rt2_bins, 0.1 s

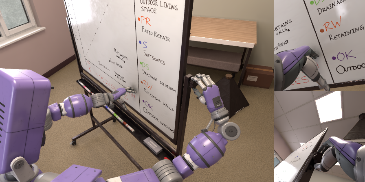R 540 -498 1362, 79 62 2, -7 6 100, 37, tips 13 22 124, 21 75 125, 3 73 125, -12 69 122. L 731 -151 1074, 38 -46 -80, -79 28 -54, 96, tips 15 12 123, 21 -105 124, 4 -106 125, -13 -107 122. Camera -179 -448 1839, 78 21 -59, 23 -97 -4

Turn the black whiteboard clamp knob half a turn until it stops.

0 128 128 128 141 144 132 197 128 129 127 128 127 128 128 128 128 128 127 128 128 128 128 128 128 128 0 128 128 128 128 127 128 128 128 128 128 128 128
